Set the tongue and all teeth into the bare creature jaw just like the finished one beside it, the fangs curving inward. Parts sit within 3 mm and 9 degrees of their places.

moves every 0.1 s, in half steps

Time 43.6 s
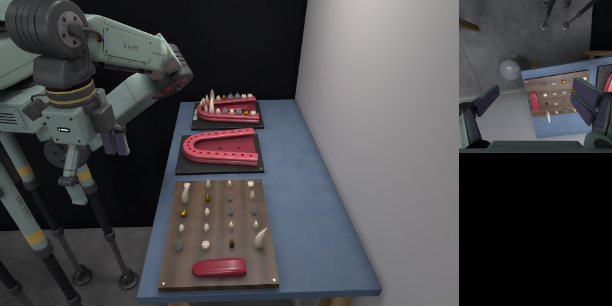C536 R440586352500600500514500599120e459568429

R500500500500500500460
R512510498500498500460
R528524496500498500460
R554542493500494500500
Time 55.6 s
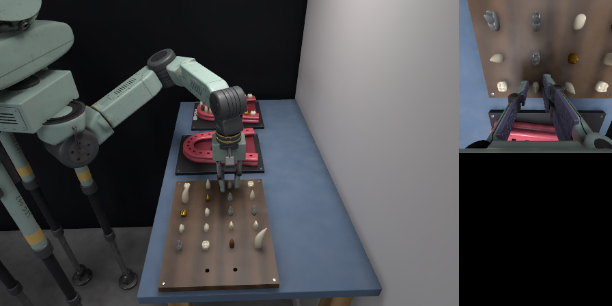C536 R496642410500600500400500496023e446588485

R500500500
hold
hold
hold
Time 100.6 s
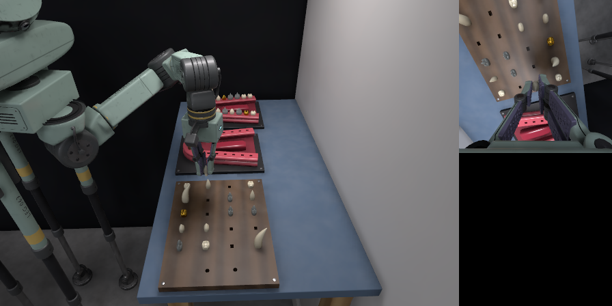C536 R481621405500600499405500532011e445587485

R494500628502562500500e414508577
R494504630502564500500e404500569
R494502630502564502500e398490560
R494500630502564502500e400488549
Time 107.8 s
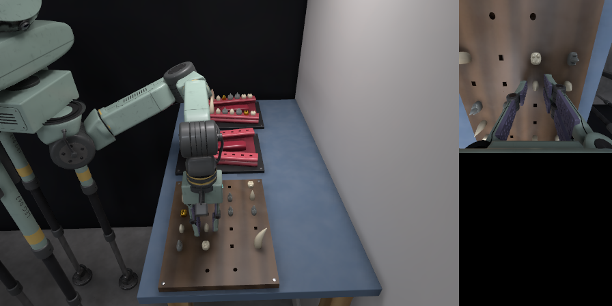C536 R482642372500600500400500496030e463589460

R500506500
hold
hold
hold
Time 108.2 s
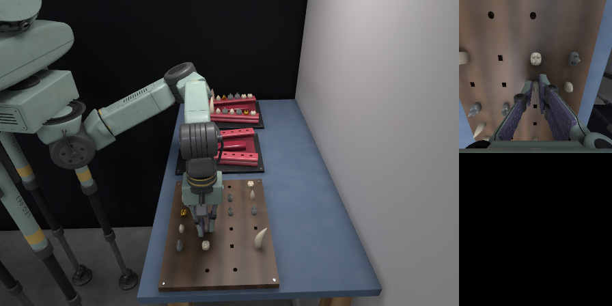C536 R482642372500600500400500496012e463589460

hold
R500498500
R500488500
R500472500
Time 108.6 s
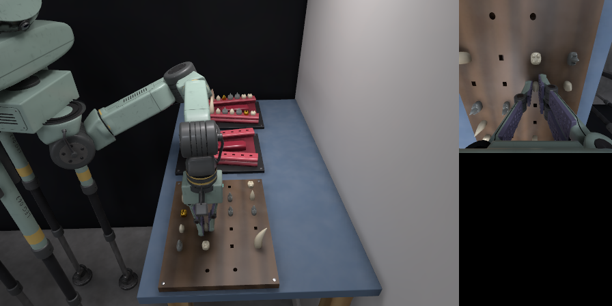C536 R482641372500600500400500496011e463589460

R500454500
R498440502
R497430517500490500500
R500432537500478500500
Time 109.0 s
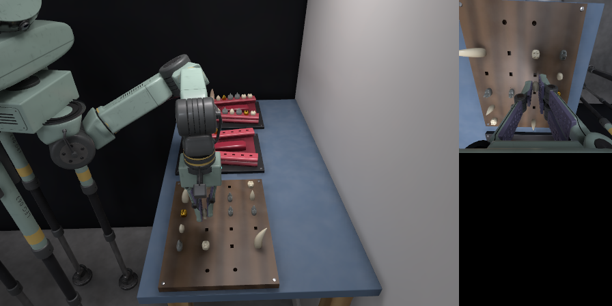C536 R482628374500600500400500492011e461584460

R499444564500462500500
R497464584500450500500
R495482601500440500500
R496492607500436502500
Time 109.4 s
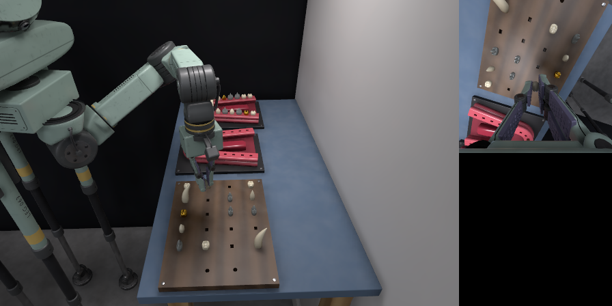C536 R481621392501600499410500456011e451579473

R495498605500436502500
R497502605502438502500
R495502605502438502500e436512566
R495500605500436500500e442528565
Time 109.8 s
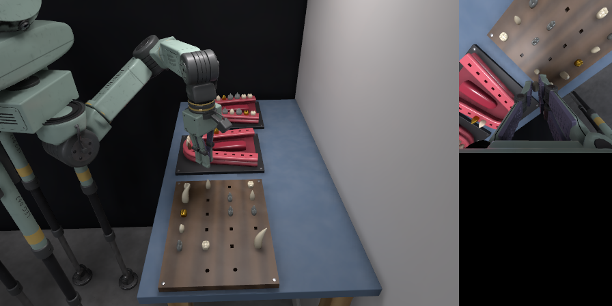C536 R480621414500600500439500421011e436578488

R496500607500436500500e435522561
R497502603500438500500
R497510595502444502500
R498518578502454502500
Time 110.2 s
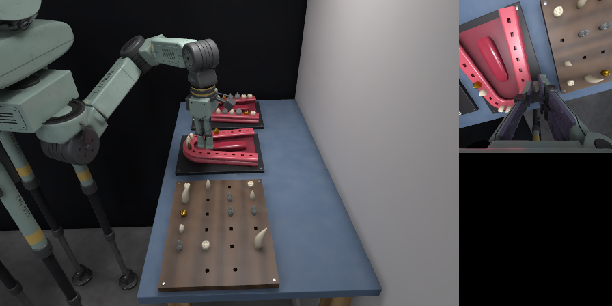C536 R479622434500600499477499403011e422582499

R497518556502468502500
R499514535500480500500
R499508515500490500500
hold
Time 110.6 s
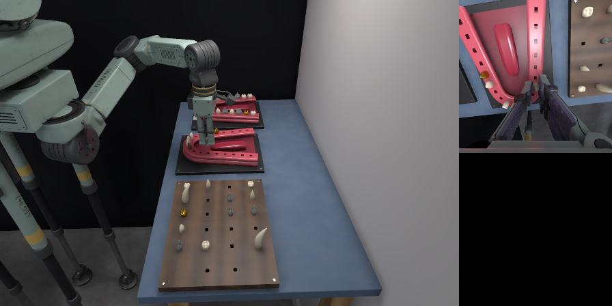C536 R479625441500600500490500400011e416583502

R500500500
hold
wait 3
R500514500
R500526500
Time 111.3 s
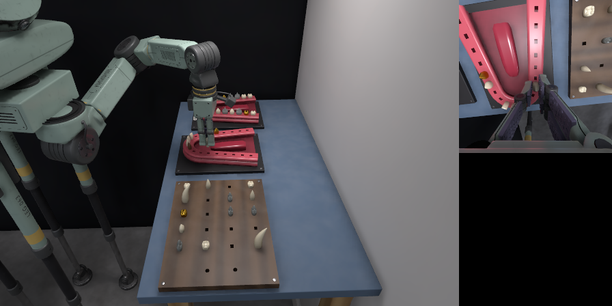C536 R479627441500600500490500401011e416583503

R500532502500502500500
R500528502
R500524500
R500518498
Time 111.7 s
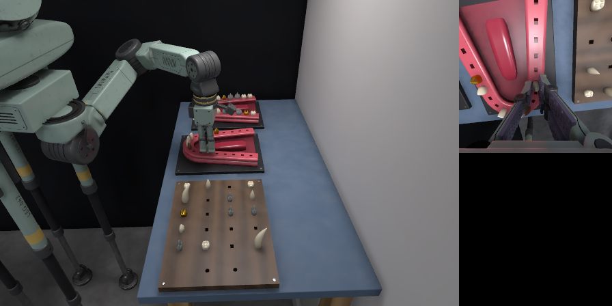C536 R479632441500600500489500401011e416585504

hold
hold
hold
R500506502
R500512502
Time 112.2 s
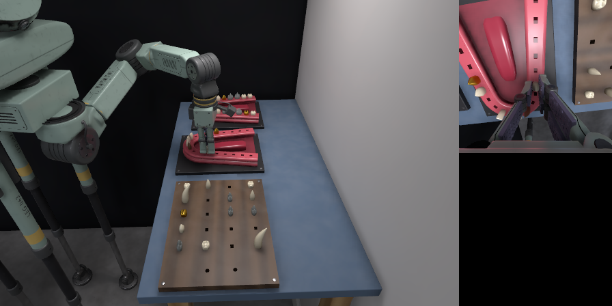C536 R479633441500600500489500401011e416586504

R500514500
R500510500502500500519
hold
hold
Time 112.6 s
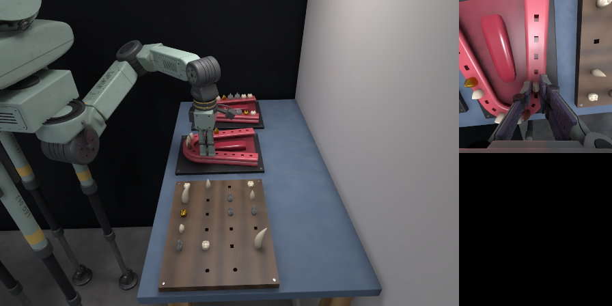C536 R479635441500600501489501401018e416586504

hold
hold
hold
R500498500
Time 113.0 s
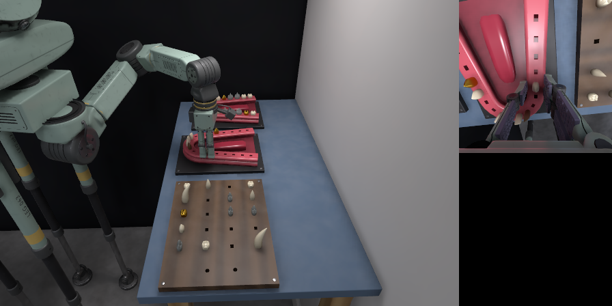C536 R479635441500600501489501401030e416587504

R500490500
R500478500
R500464500
R500456498
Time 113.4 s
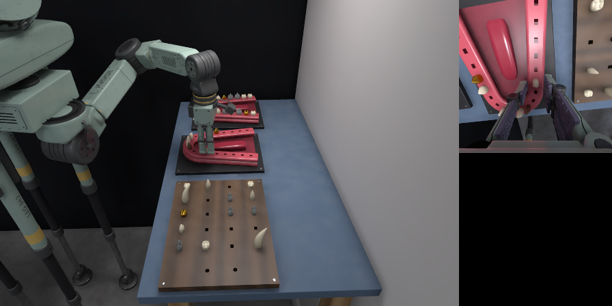C536 R479630441500600500489500401030e416585503

R496460482500510500500
R494470462500522500500
R488484435500538500500
R484496415500550502500
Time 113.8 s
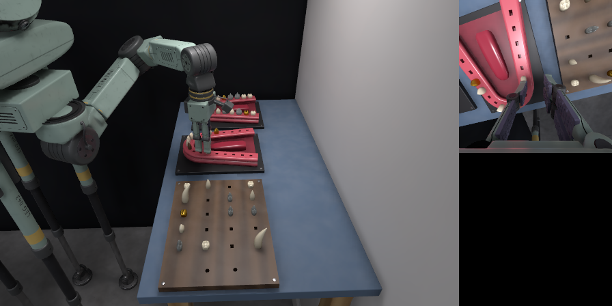C536 R477625431500600500470500405030e420582500

R483500399500560500500
R482500395500560500500
R481500391498564500500
R482500393498562500500
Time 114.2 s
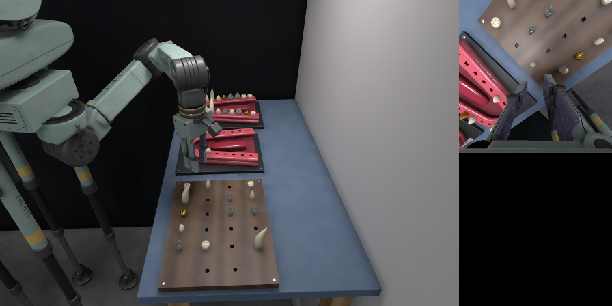C536 R474625410500600501432500427030e435582491

R482500393498564500500
R480502392500564500500
R481512391500564500500
R482524393498562500500
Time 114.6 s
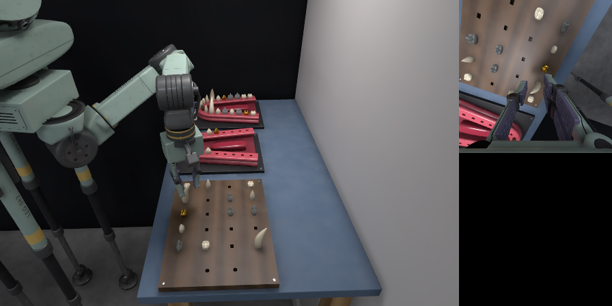C536 R470626387500600501407501464030e450582476

R484534405498556500500
R486536421498546500500
R490530443498534500500
R494520462498522500500
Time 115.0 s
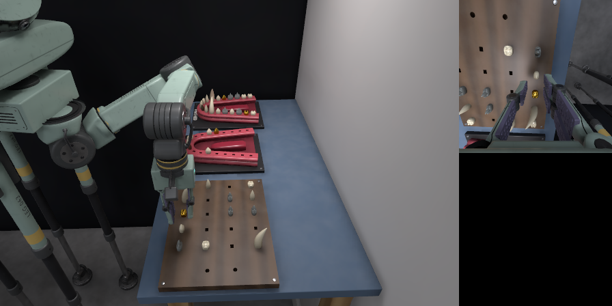C536 R467633373500600501400500494030e461585462

R497510484
hold
R500500500
hold
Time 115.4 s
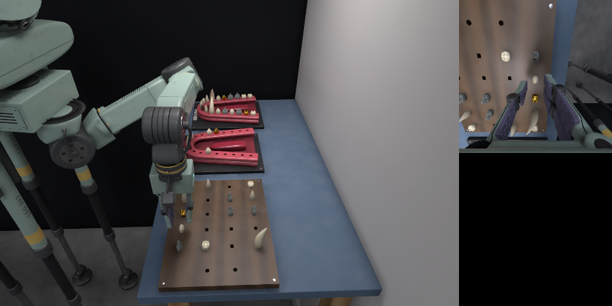C536 R467633371500600500400500496030e462586460

hold
hold
R500516502
R500532500500502500500
R500540500
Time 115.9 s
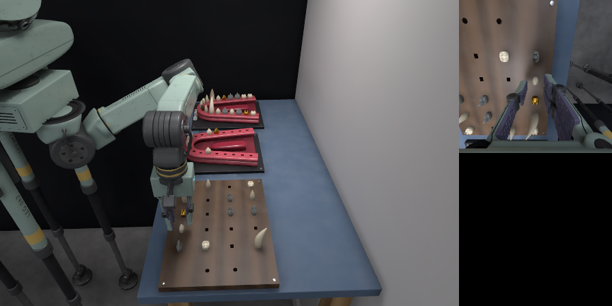C536 R467637371500600500400500496030e462588461

R500532500
R500522500
R500514500500500498470
hold
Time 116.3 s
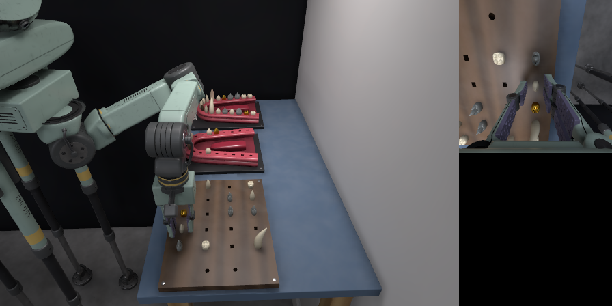C536 R467642371500600500400500497030e463590461

R500502500
hold
hold
hold
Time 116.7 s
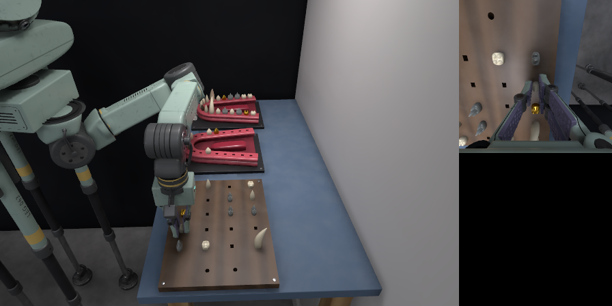C536 R467642371500600500400501497011e463590461

hold
hold
R500498500
R500488500
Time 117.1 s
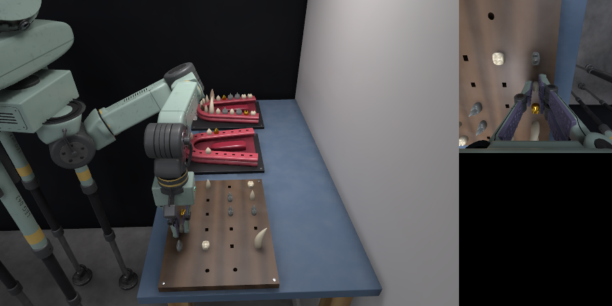C536 R467642371500600500400500497011e463590461

R500474500
R500454500
R501438504500498500500
R506430517500490500500
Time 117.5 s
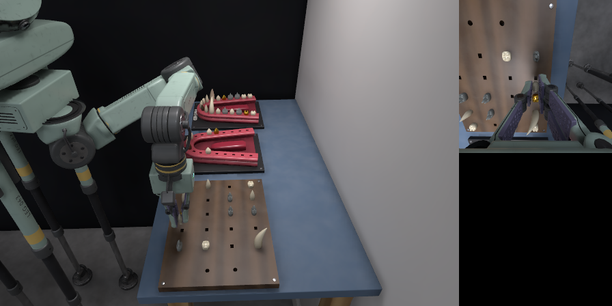C536 R467632372501600500400501496011e461586461

R514434536500478502500
R523444563500462502500e465482548
R530462584500450500500
R537480599500440500500
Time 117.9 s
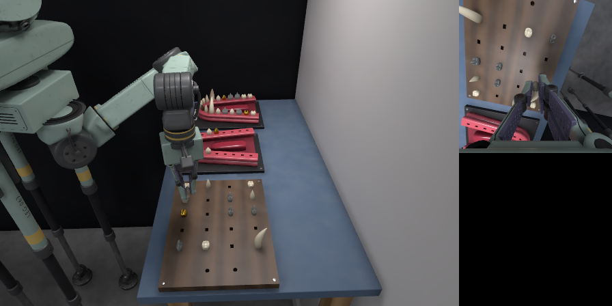C536 R472621385500600499405500468011e455582470

R540494604502436500500
R540500606502434500500
R539500608502436500500
R538500604500438500500
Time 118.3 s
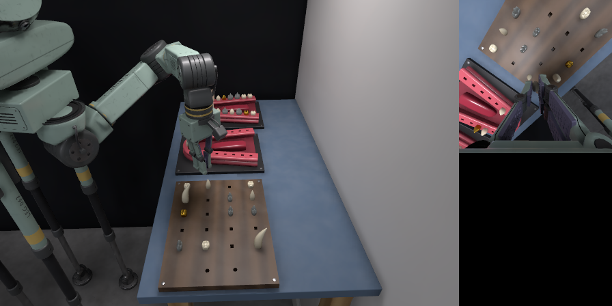C536 R480621408500600500430500429011e442581484

R539502606500436500500
R538500604502438500500
R538502604502438500500
R535508589500444500500
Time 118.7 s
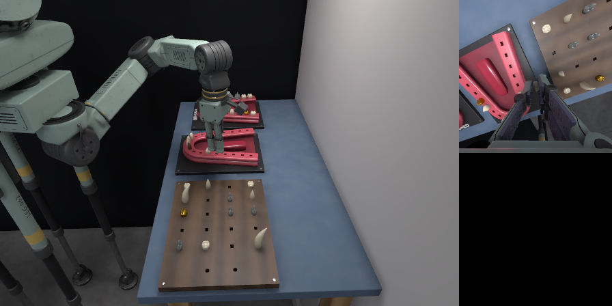C536 R488621429500600499468500405011e430581494

R528518576500454500500
R522520557502466500500
R513514534502480500500
R508506517502490500500
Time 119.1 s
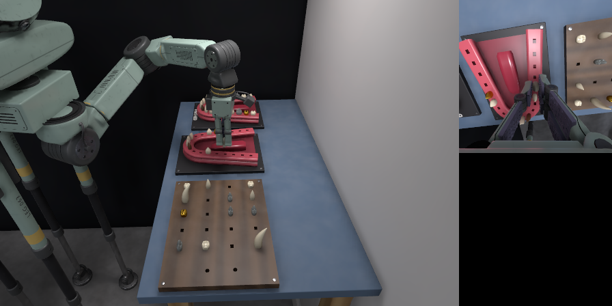C536 R492625439500600500489500401011e425582497

R501502504500496500500
hold
hold
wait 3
R502514500502502500500
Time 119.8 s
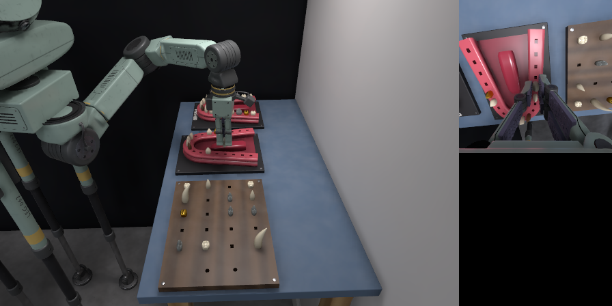C536 R492625439500600500490500400011e425582497

R502528500
R502532498
R500528498
R500522500
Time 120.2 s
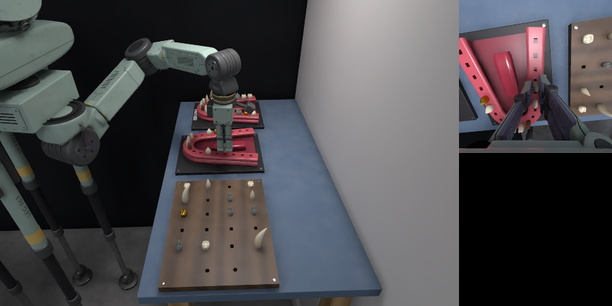C536 R492630439500600501489501401011e426584498

R500518502
R500510500
hold
hold
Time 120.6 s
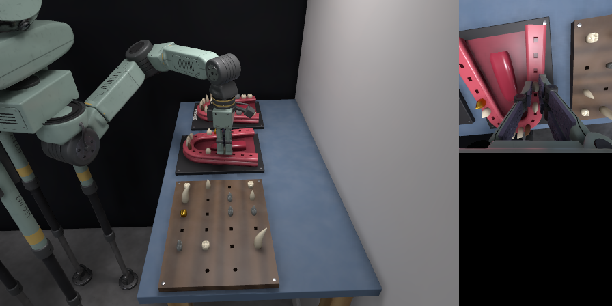C536 R492633439500600501489501401011e426585499

hold
R500506500
R500512500
R500512500
R500508500500500500519
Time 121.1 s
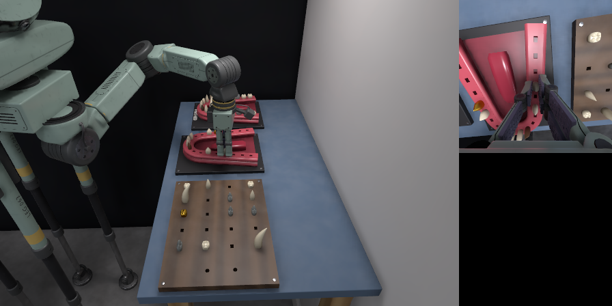C536 R492635439500600501489501401011e426585499

hold
hold
hold
hold
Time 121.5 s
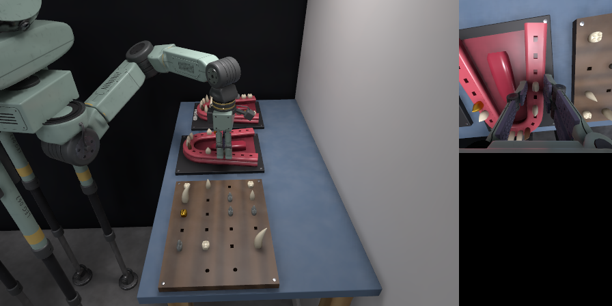C536 R492635439500600501489501401030e426586499

hold
R500498500
R500484500
R500470500
R500460500
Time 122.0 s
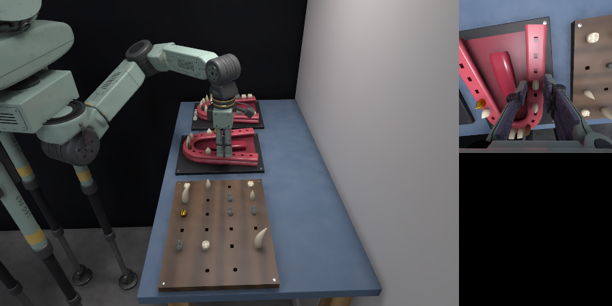C536 R492632439500600501489501401030e426584498

R502462498500502500500
R502476489500512500500
R501490477500522500500
R504498462500536500500
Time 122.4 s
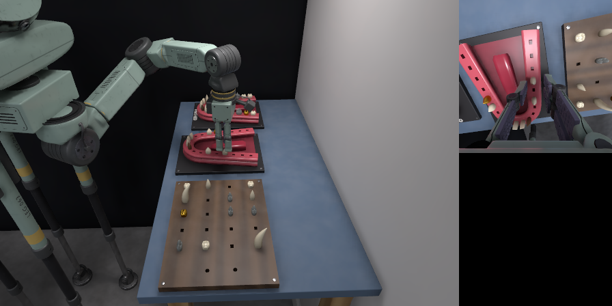C536 R493627437500600501482501402030e427583497

R506500450500550500500
R506502440500558500500
R505502436500562500500
R505500436500564500500
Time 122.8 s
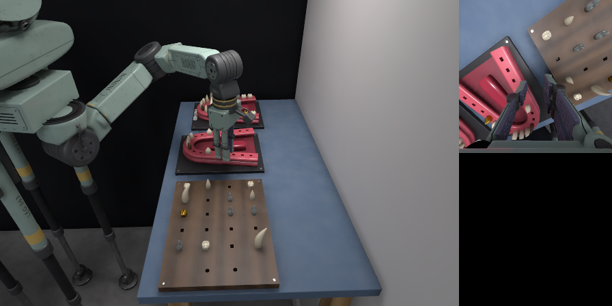C536 R494627425501600501445501416030e436585492

R505500436500564500500
R505500434500564500500
R507500435500562500500
R507500435498562500500
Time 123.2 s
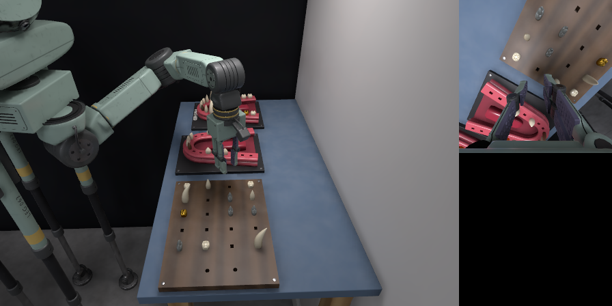C536 R495627412501600501414501449030e446587485

R505502436498562500500
R505516444500556500500
R505530454500548500500
R503534467500534500500
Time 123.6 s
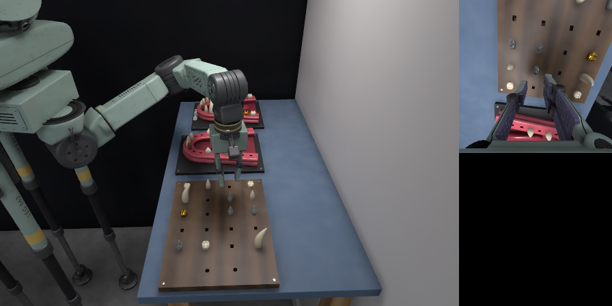C536 R496630400500600500401500486030e454591477

R501526477500522500500
R500514490500510500500
hold
hold
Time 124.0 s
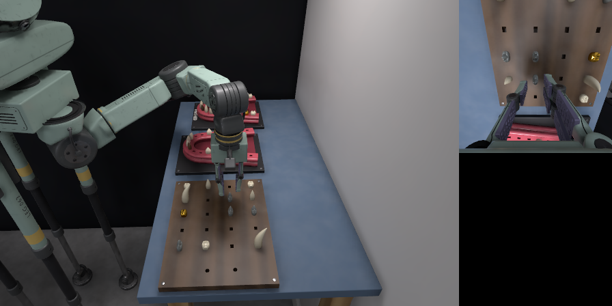C536 R496633397500600500400500497030e456593475

hold
hold
R500516500
R500532500
R502540500
